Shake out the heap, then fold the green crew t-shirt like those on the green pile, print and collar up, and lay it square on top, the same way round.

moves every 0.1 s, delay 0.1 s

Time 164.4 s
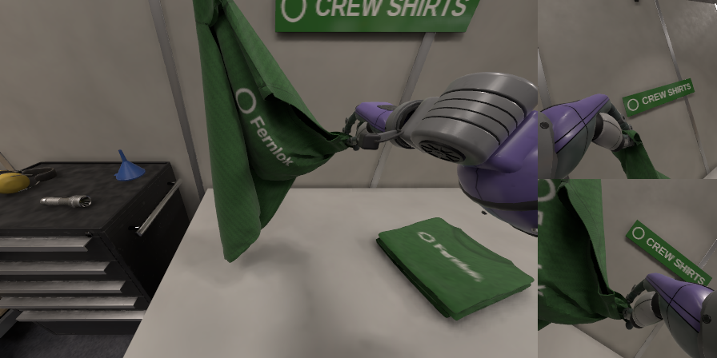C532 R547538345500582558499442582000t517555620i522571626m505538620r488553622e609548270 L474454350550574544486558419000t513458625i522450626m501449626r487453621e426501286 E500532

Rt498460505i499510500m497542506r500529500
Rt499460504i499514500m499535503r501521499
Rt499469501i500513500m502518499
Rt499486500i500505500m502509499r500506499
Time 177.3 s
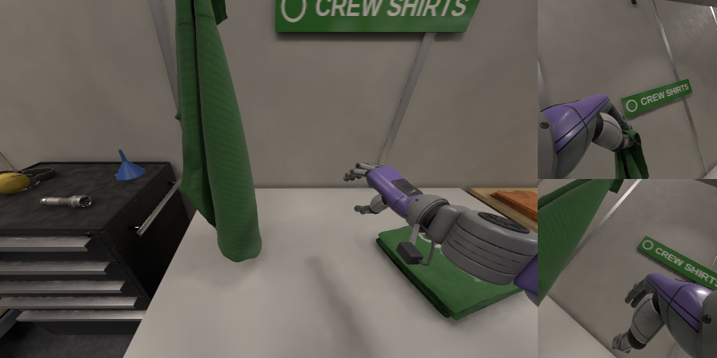C532 R552566336482571568481429568060t515509625i521585626m504584626r487585621e624550238 L475454349551574544483559421000t513458625i522450626m501449626r487453621e425501287 E500532

L507498488506510505500
L508498488507511505500
L508497487506512505500
L508498488506512505500
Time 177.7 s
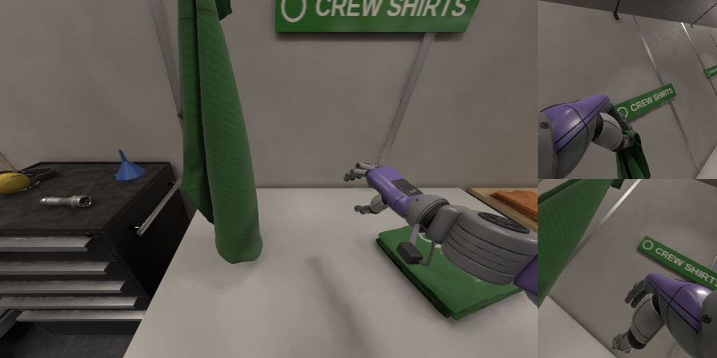C532 R552566336482571568481429568060t515509625i521585626m504584626r487585621e624550238 L478453344552574543468564430000t513458624i522450626m501449626r487453621e425502287 E500532

L508498488507512505500
L508498488507512505500
L508498489506512506500
L507498489506512505500
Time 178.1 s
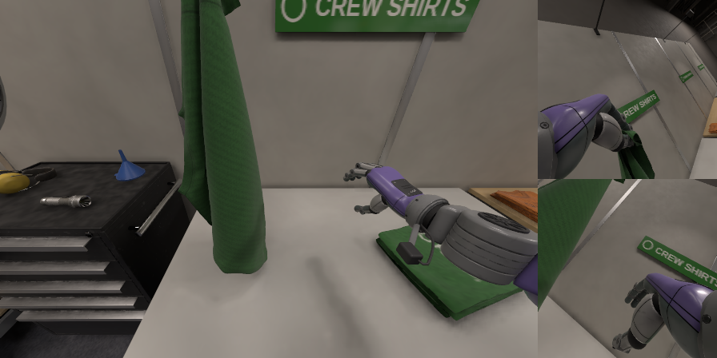C532 R552566336482571568481429568060t515509625i521585626m504584626r487585621e624550238 L481452339554574541452567443000t513457624i522450626m501449626r487453621e426503288 E500532

L507499489506512505500
L506499490506512504500
L506499491506512502500
L506500491505513501500e501502501
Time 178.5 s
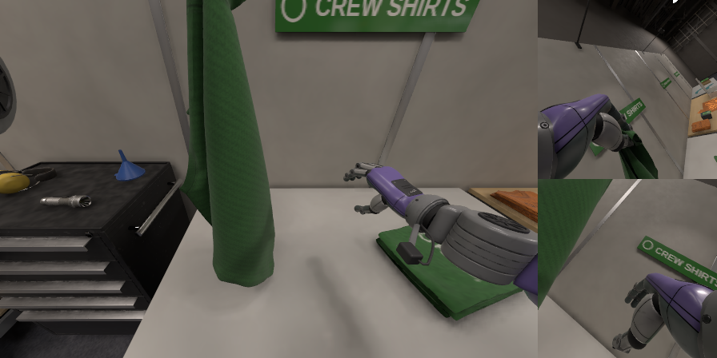C532 R552566336482571568481429568060t515509625i521585626m504584626r487585621e624550238 L484452334556574538439568459000t513457624i522450626m501449626r487453621e428502288 E500532

L506500491505513500500
L505499491505513500500
L506500492505514500500m504512494
L505499492505513500500
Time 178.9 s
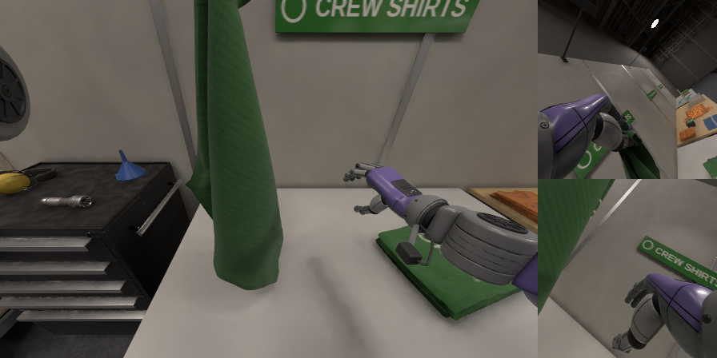C532 R552566336482571568481429568060t515509625i521585626m504584626r487585621e624550238 L487452330562571532432570477000t513457624i522450626m501449626r487453621e429503289 E500532

L505500493505513500500
L505500492505513500500
L505500493505514500500
L505500493505514500500
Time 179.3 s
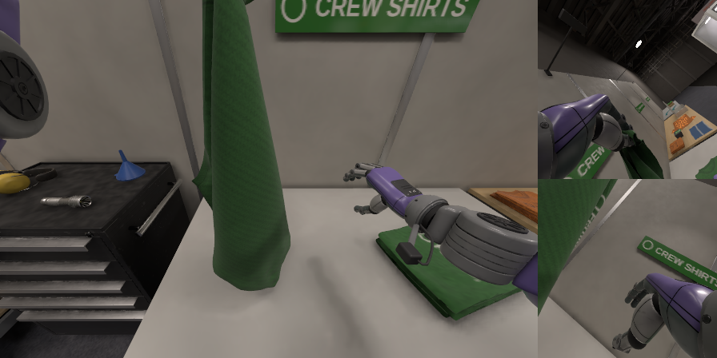C532 R552566336482571568481429568060t515509625i521585626m504584626r487585621e624550238 L489452327568569525430571496000t513457624i523451625m507448627r487453621e433503290 E500532

L505499493505513500500
L504500495504510500500
L502500496503507500500
hold
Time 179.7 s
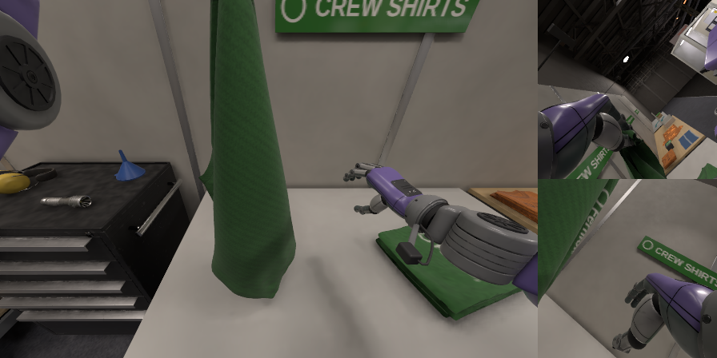C532 R552566336482571568481429568060t515509625i521585626m504584626r487585621e624550238 L491452324572567517431571513000t513457624i523451625m507448627r487453621e437501290 E500532

hold
hold
hold
hold
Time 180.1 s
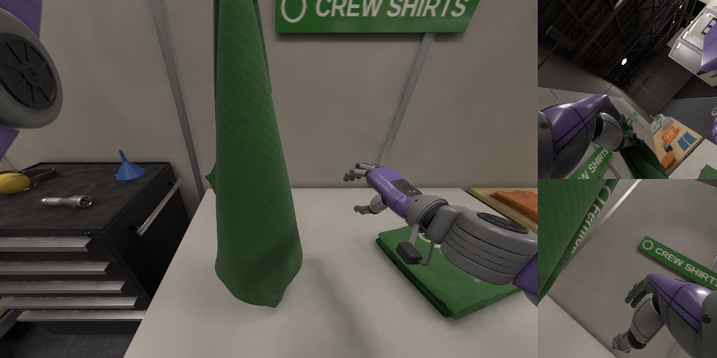C532 R552566336482571568481429568060t515509625i521585626m504584626r487585621e624550238 L491452324572567516431571514000t513457624i523451625m507448627r487453621e437501290 E500532

hold
hold
hold
hold
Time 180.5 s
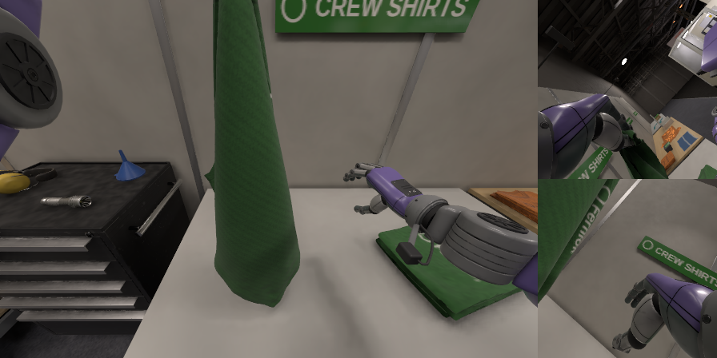C532 R552566336482571568481429568060t515509625i521585626m504584626r487585621e624550238 L491452324572567516431571514000t513457624i523451625m507448627r487453621e437501290 E500532

hold
hold
hold
hold
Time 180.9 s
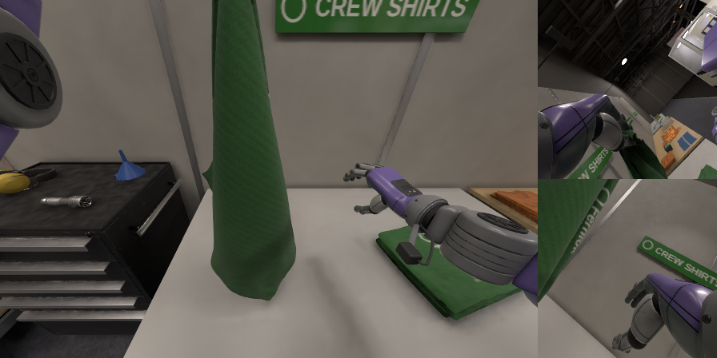C532 R552566336482571568481429568060t515509625i521585626m504584626r487585621e624550238 L491452324572567516431571514000t513457624i523451625m507448627r487453621e437501290 E500532

hold
hold
hold
hold
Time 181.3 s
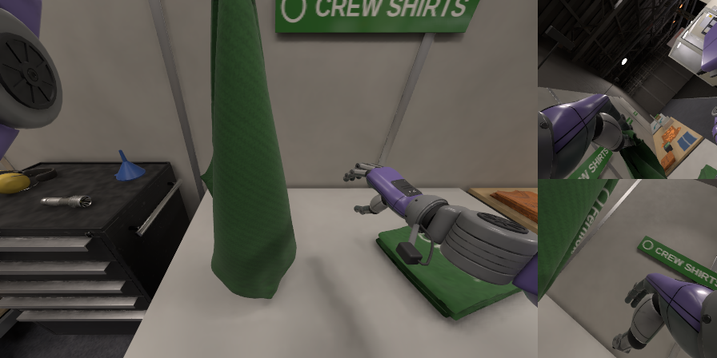C532 R552566336482571568481429568060t515509625i521585626m504584626r487585621e624550238 L491452324572567516431571514000t513457624i523451625m507448627r487453621e437501290 E500532

hold
hold
hold
hold
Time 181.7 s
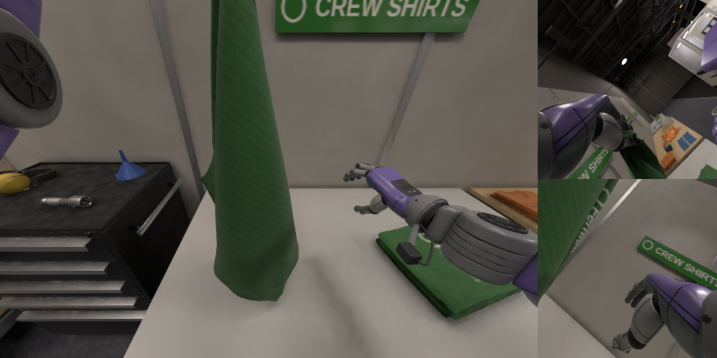C532 R552566336482571568481429568060t515509625i521585626m504584626r487585621e624550238 L491452324572567516431571514000t513457624i523451625m507448627r487453621e437501290 E500532

hold
hold
hold
hold
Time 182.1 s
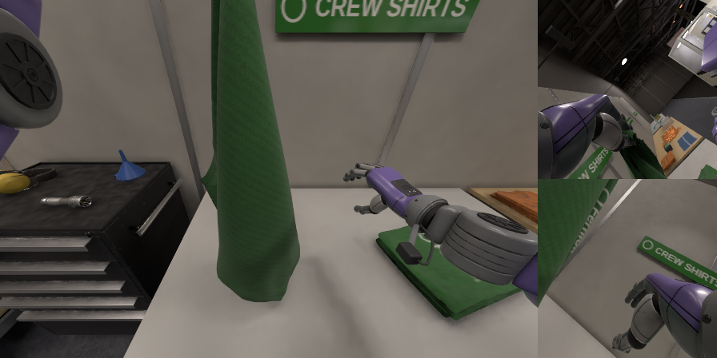C532 R552566336482571568481429568060t515509625i521585626m504584626r487585621e624550238 L491452324572567516431571514000t513457624i523451625m507448627r487453621e437501290 E500532

hold
hold
hold
hold
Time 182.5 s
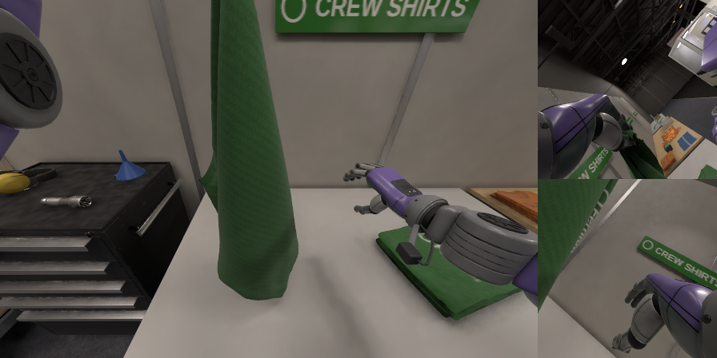C532 R552566336482571568481429568060t515509625i521585626m504584626r487585621e624550238 L491452324572567516431571514000t513457624i523451625m507448627r487453621e437501290 E500532

hold
hold
hold
hold
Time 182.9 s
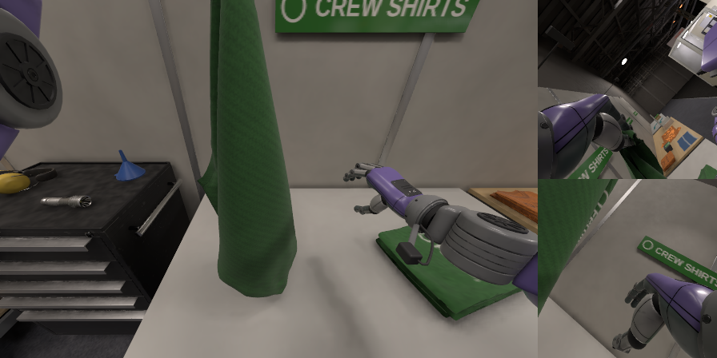C532 R552566336482571568481429568060t515509625i521585626m504584626r487585621e624550238 L491452324572567516431571514000t513457624i523451625m507448627r487453621e437501290 E500532

hold
hold
hold
hold
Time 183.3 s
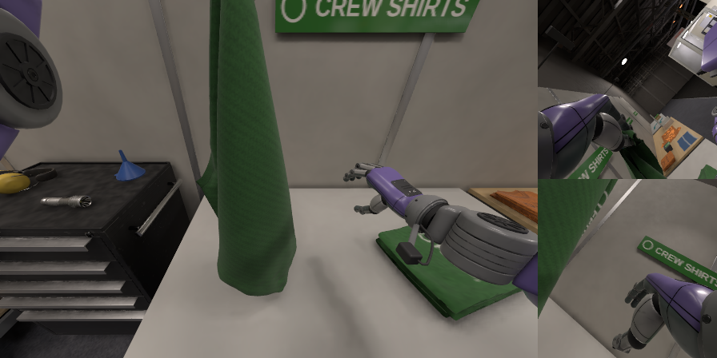C532 R552566336482571568481429568060t515509625i521585626m504584626r487585621e624550238 L491452324572567516431571514000t513457624i523451625m507448627r487453621e437501290 E500532

hold
hold
hold
hold
hold
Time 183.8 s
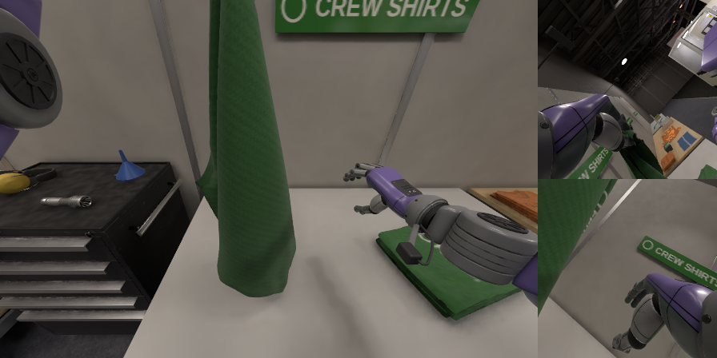C532 R552566336482571568481429568060t515509625i521585626m504584626r487585621e624550238 L491452324572567516431571514000t513457624i523451625m507448627r487453621e437501290 E500532

hold
hold
hold
hold
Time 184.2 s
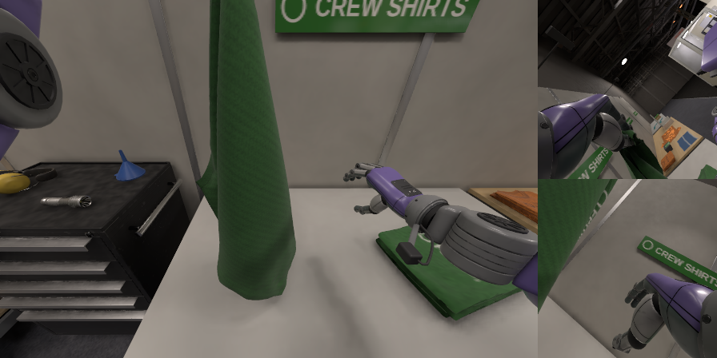C532 R552566336482571568481429568060t515509625i521585626m504584626r487585621e624550238 L491452324572567516431571514000t513457624i523451625m507448627r487453621e437501290 E500532

hold
hold
hold
hold
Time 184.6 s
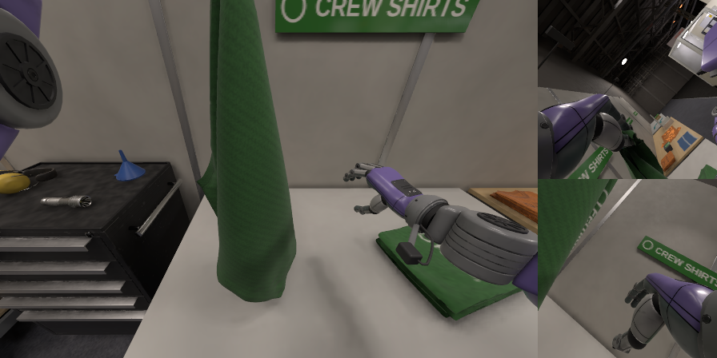C532 R552566336482571568481429568060t515509625i521585626m504584626r487585621e624550238 L491452324572567516431571514000t513457624i523451625m507448627r487453621e437501290 E500532

hold
hold
hold
hold
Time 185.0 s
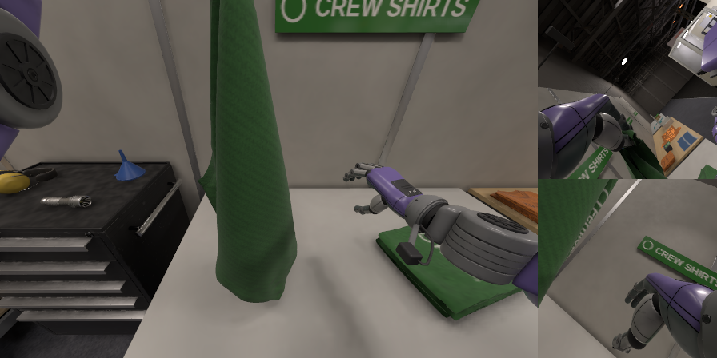C532 R552566336482571568481429568060t515509625i521585626m504584626r487585621e624550238 L491452324572567516431571514000t513457624i523451625m507448627r487453621e437501290 E500532

hold
hold
hold
hold
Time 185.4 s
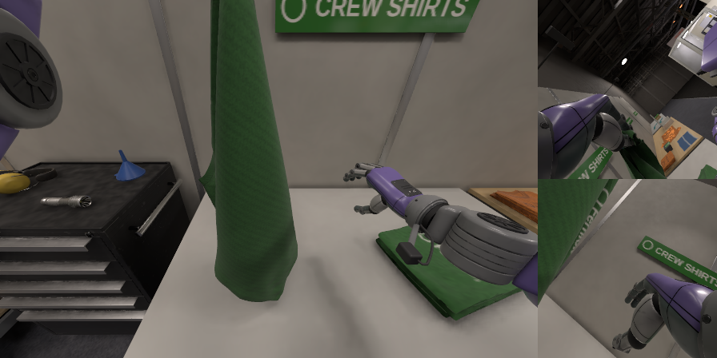C532 R552566336482571568481429568060t515509625i521585626m504584626r487585621e624550238 L491452324572567516431571514000t513457624i523451625m507448627r487453621e437501290 E500532

hold
hold
hold
hold
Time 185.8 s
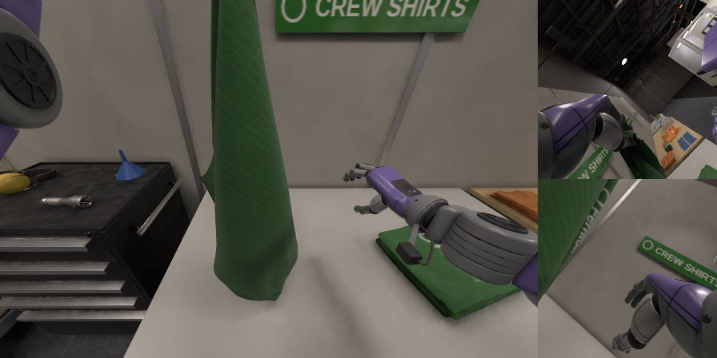C532 R552566336482571568481429568060t515509625i521585626m504584626r487585621e624550238 L491452324572567516431571514000t513457624i523451625m507448627r487453621e437501290 E500532

hold
hold
hold
hold
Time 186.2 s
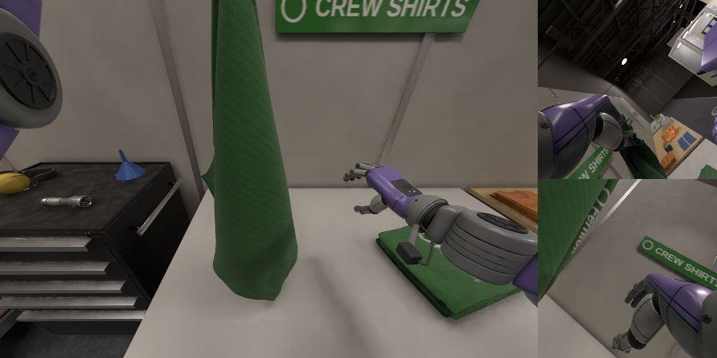C532 R552566336482571568481429568060t515509625i521585626m504584626r487585621e624550238 L491452324572567516431571514000t513457624i523451625m507448627r487453621e437501290 E500532

hold
hold
hold
hold
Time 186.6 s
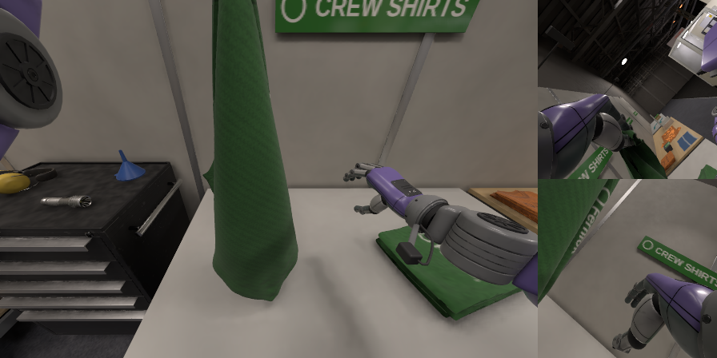C532 R552566336482571568481429568060t515509625i521585626m504584626r487585621e624550238 L491452324572567516431571514000t513457624i523451625m507448627r487453621e437501290 E500532

hold
hold
hold
hold
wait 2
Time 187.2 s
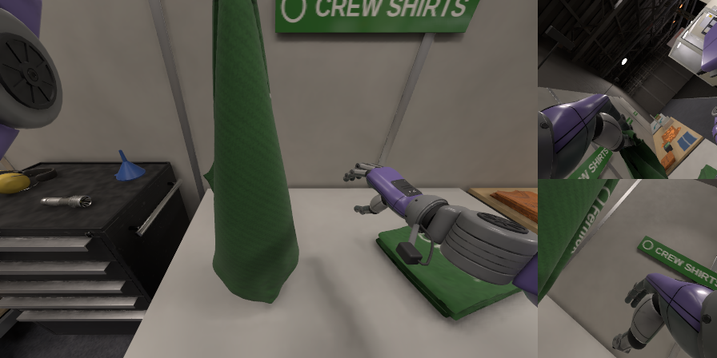C532 R552566336482571568481429568060t515509625i521585626m504584626r487585621e624550238 L491452324572567516431571514000t513457624i523451625m507448627r487453621e437501290 E500532

hold
hold
hold
hold
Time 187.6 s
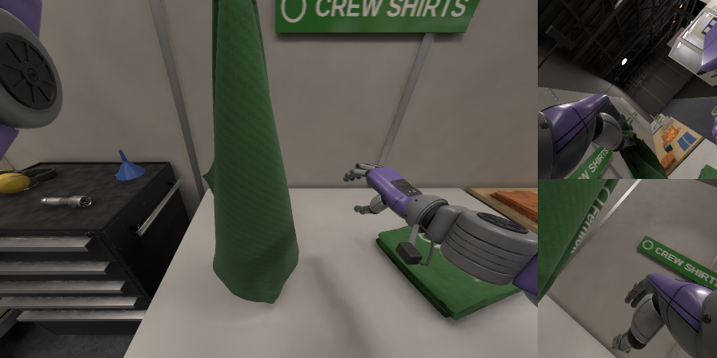C532 R552566336482571568481429568060t515509625i521585626m504584626r487585621e624550238 L491452324572567516431571514000t513457624i523451625m507448627r487453621e437501290 E500532

hold
hold
hold
hold
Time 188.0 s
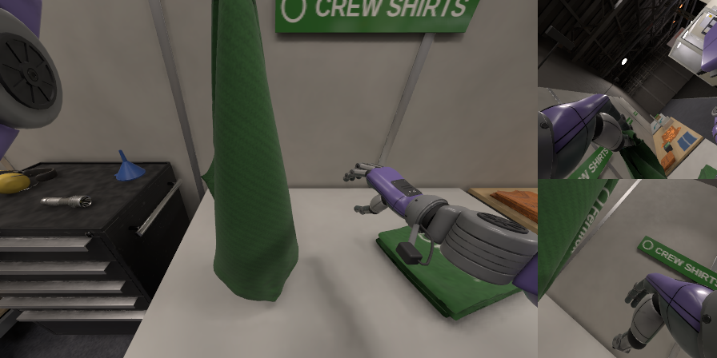C532 R552566336482571568481429568060t515509625i521585626m504584626r487585621e624550238 L491452324572567516431571514000t513457624i523451625m507448627r487453621e437501290 E500532

hold
hold
hold
hold
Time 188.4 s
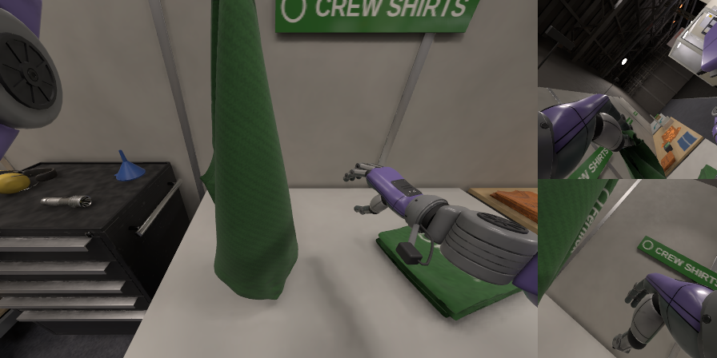C532 R552566336482571568481429568060t515509625i521585626m504584626r487585621e624550238 L491452324572567516431571514000t513457624i523451625m507448627r487453621e437501290 E500532

hold
hold
hold
hold
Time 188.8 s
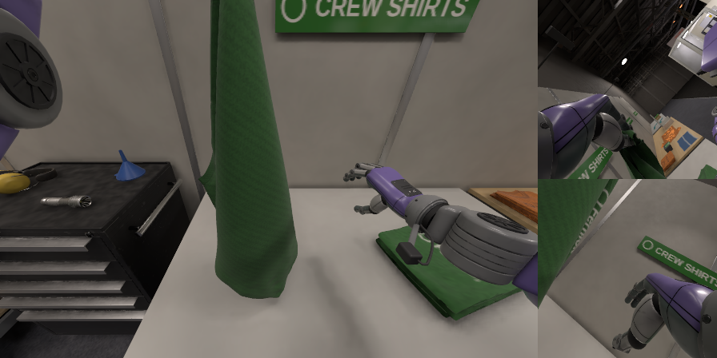C532 R552566336482571568481429568060t515509625i521585626m504584626r487585621e624550238 L491452324572567516431571514000t513457624i523451625m507448627r487453621e437501290 E500532

hold
hold
hold
hold
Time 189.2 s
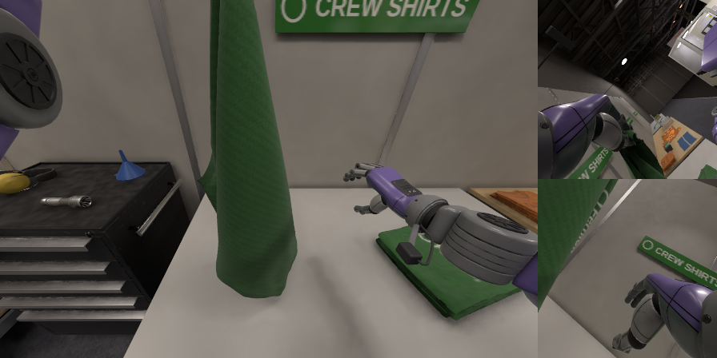C532 R552566336482571568481429568060t515509625i521585626m504584626r487585621e624550238 L491452324572567516431571514000t513457624i523451625m507448627r487453621e437501290 E500532

hold
hold
hold
hold
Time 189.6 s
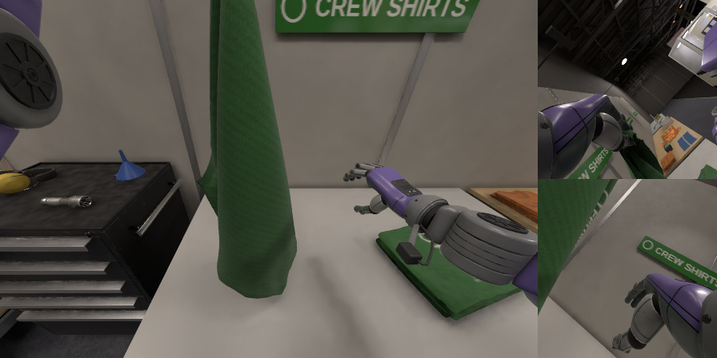C532 R552566336482571568481429568060t515509625i521585626m504584626r487585621e624550238 L491452324572567516431571514000t513457624i523451625m507448627r487453621e437501290 E500532

hold
hold
hold
hold
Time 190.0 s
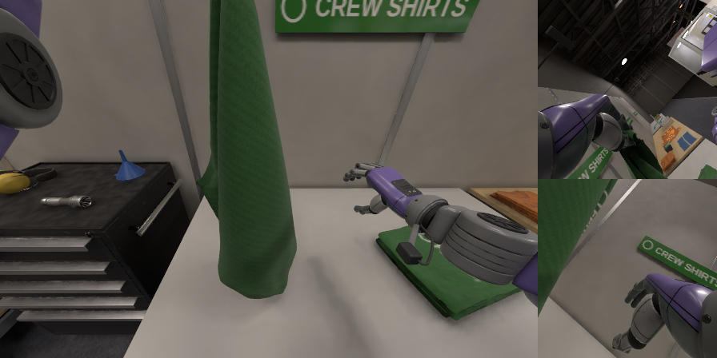C532 R552566336482571568481429568060t515509625i521585626m504584626r487585621e624550238 L491452324572567516431571514000t513457624i523451625m507448627r487453621e437501290 E500532

hold
R499501503497498502500t500501500m500499500r500499500 L499500499501502500500
R497504506494496504500t500505500i500496500m500495500r500495500 L499500497501504500500
R496507509491494506500 L498499495501505499500
R496508510489492508500i500496500 L498499495501506499500
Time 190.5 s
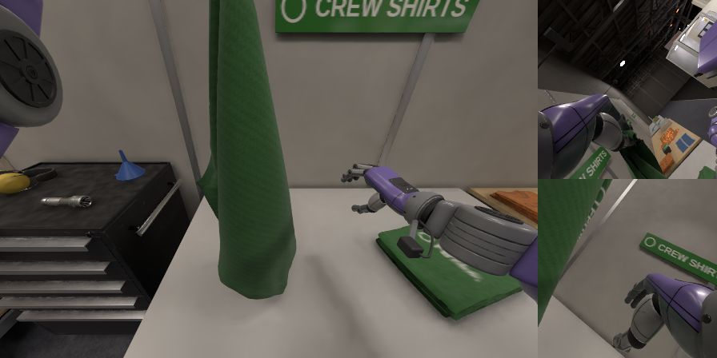C532 R551568338475575561481434572053t515513625i521582626m504580626r487581621e623551240 L491452322573567514432571518000t513457624i523451625m507448627r487453621e438501290 E500532

R495507510487492508500t500505499i500497499m500498499 L497500494502506499500
R494507510487492508500t500501500i500499500m500500499 L497500493502506500500
R494508509487491508500 L497500494502506500500
R494508508488491509500m500501500 L498500494501506500500
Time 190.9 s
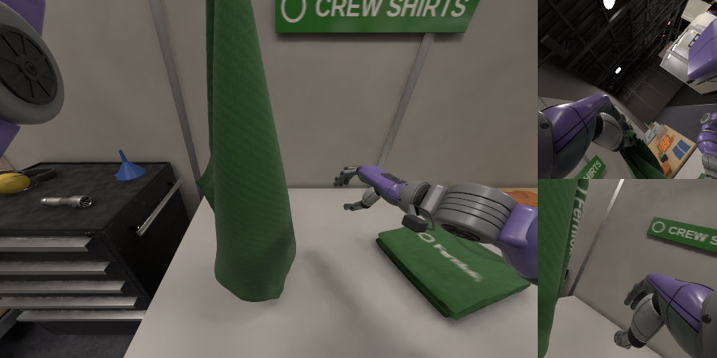C532 R548571341461580545479445581049t515515624i521579625m504579625r487580621e622550243 L490452320574566510434571525000t513457624i523451625m507448627r487453621e438500290 E500532

R494508507488492509500m500500501 L498500493501507499500
R494509506487492508500 L498500494502507499500
R493509505487492508500e495499516 L498500494502506500500e498497498
R493509505487491508500 L498500493502506500500e497497497
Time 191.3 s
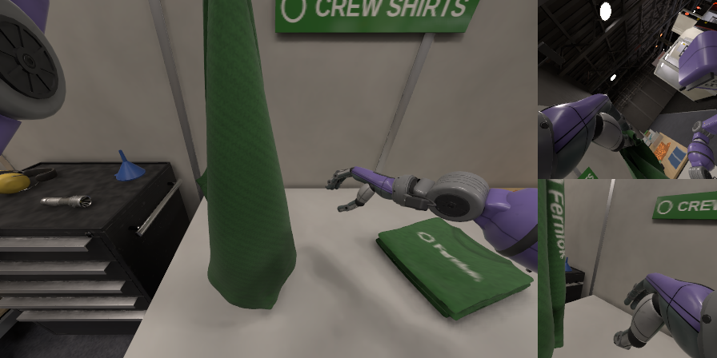C532 R545575343446581524474457587050t515514625i521580626m504579626r487580621e620550249 L489452317576565504438571533000t513457624i523451625m507447627r487453621e439499290 E500532

R493508503488491509500 L497500493501506499500e496498498
R492509502488492509500 L498500493501506499500
R492510501487492508500 L498500494501506499500
R492508501487491508500 L498499492502506499500
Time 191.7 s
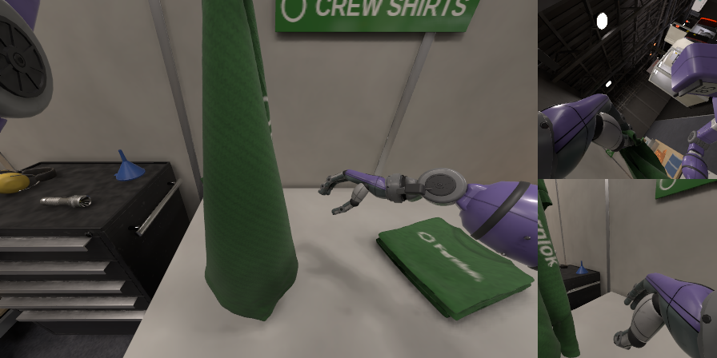C532 R541579344433575499467472590050t515514625i521580626m504579626r487580621e616554257 L488451313577564498442571540000t513457624i523451625m507447627r487453621e438498289 E500532

R492509501488491508500 L498500493501505499500
R491510500488492508500 L498500493501505499500
R491510500487492508500 L498500493501506499500
R491510499487492508500 L499500493501506499500
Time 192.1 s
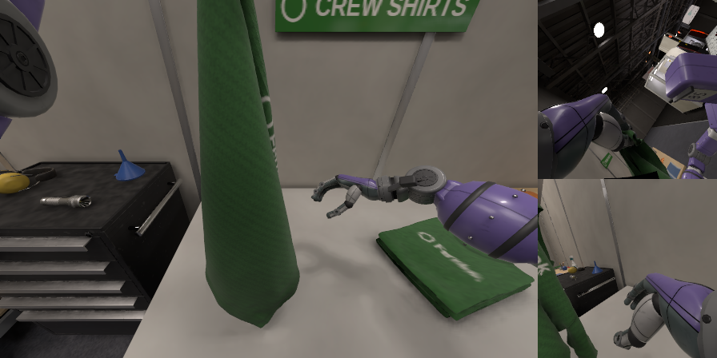C532 R537583343426564477458484589050t515514625i521580626m504579626r487580621e610560264 L487451310577563493446571546000t513457624i523451625m507447627r487453621e439498289 E500532

R490511498488492508500 L499500492501506499500
R490511496488492509500 L498500492502506499500
R490510496488492508500 L498500493502505499500
R490510495488492508500 L499500492501505499500
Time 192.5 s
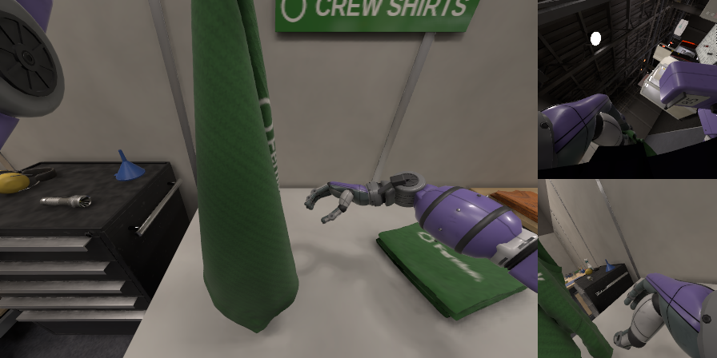C532 R532586341423548458449494586050t515514625i521580626m504579626r487580621e603565270 L486451307578562488451571551000t513458624i523451625m507447627r487453621e440499289 E500532

R491509496490493506500 L499500494501504499500
R494506497493495504500 L499500496501503499500
R497503498496497502500
L500500499500501500500
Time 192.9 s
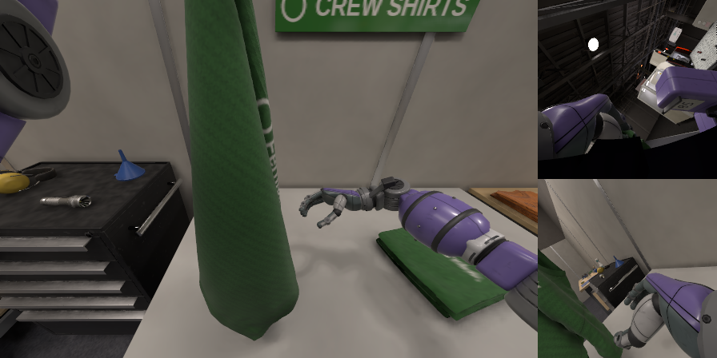C532 R530589339424537447442500582050t515514625i521580626m504579626r487580621e598568274 L486451305578561486454571554000t513458624i523451625m507447627r487453621e441499290 E500532

hold
hold
hold
hold
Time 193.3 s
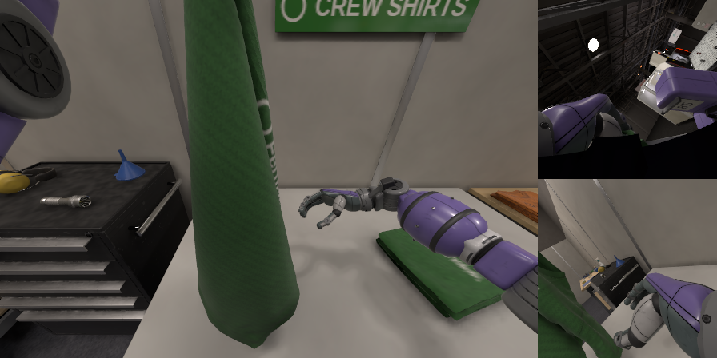C532 R530589339424537446442500582050t515514625i521580626m504579626r487580621e598568274 L486451305578561485454571554000t513458624i523451625m507447627r487453621e441499290 E500532

hold
hold
hold
hold
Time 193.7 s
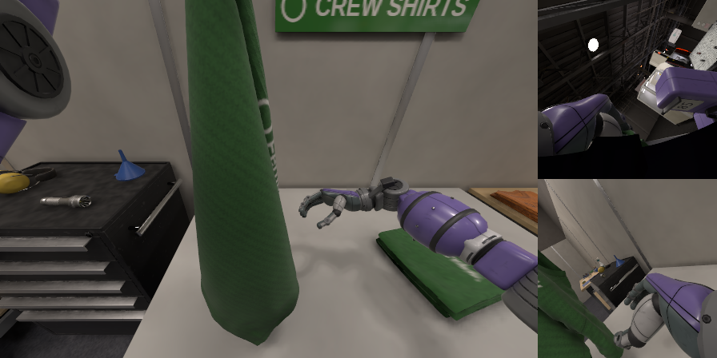C532 R530589339424537447442500582050t515514625i521580626m504579626r487580621e598568274 L486451305578561485454571554000t513458624i523451625m507447627r487453621e441499290 E500532

hold
hold
hold
hold
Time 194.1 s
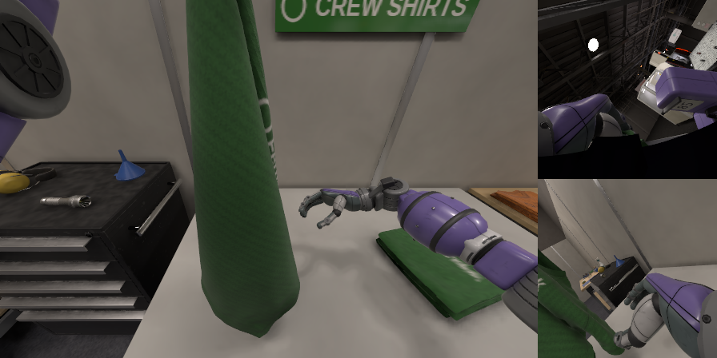C532 R530589339424537447442500582050t515514625i521580626m504579626r487580621e598568274 L486451305578561485454571554000t513458624i523451625m507447627r487453621e441499290 E500532

hold
hold
hold
hold
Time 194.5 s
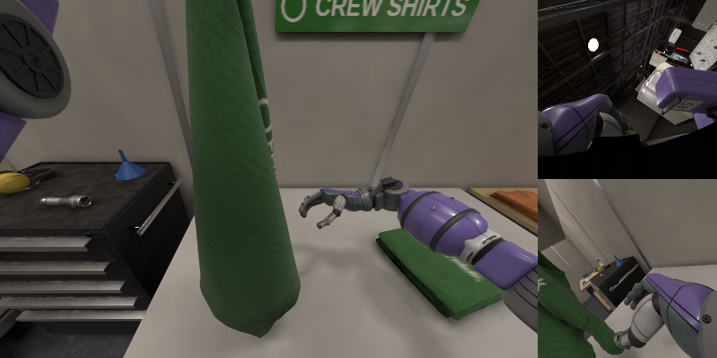C532 R530589339424537447442500582050t515514625i521580626m504579626r487580621e598568274 L486451305578561485454571554000t513458624i523451625m507447627r487453621e441499290 E500532

hold
hold
hold
hold
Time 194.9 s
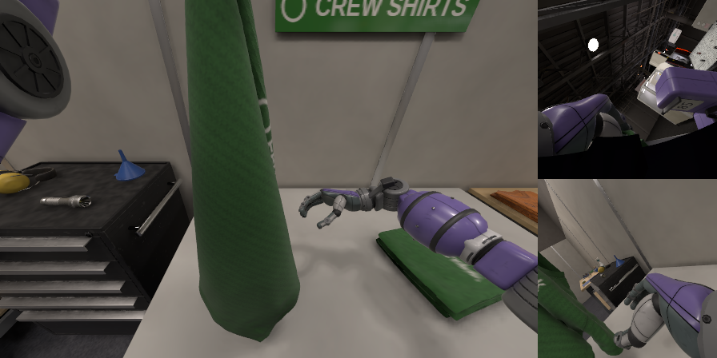C532 R530589339424537447442500582050t515514625i521580626m504579626r487580621e598568274 L486451305578561485454571554000t513458624i523451625m507447627r487453621e441499290 E500532

hold
hold
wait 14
R497505498499501501500t500497500i500503500m500503500r500503500
R493511496499502502500t500491500i500508500m500509500r500509500e501505496
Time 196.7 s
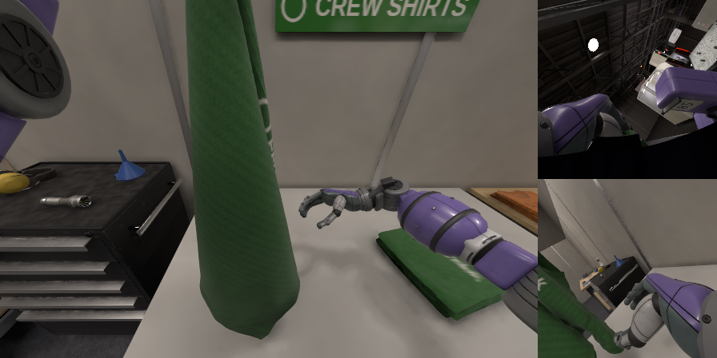C532 R530589339424537447442500582050t515514625i521580626m504579626r487580621e598568274 L486451305578561485454571554000t513458624i523451625m507447627r487453621e441499290 E500532

R489517494498503504500t500490500i500509500m500509500r500509500e501509494
R487520493497504504500
R485523491497504505500
R485520492497504505500
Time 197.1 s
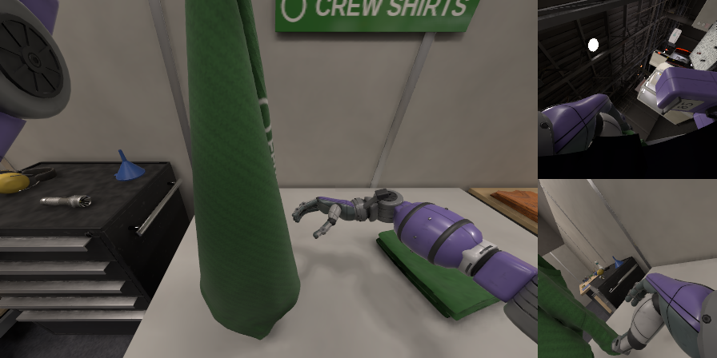C532 R525595337421532449446500584068t515505625i521589626m504588626r487589621e598571272 L486451305578561485454571554000t513458624i523451625m507447627r487453621e441499290 E500532

R488517494498503504500m500501500
R492511496499502502500
R496506498499501501500
R499502499
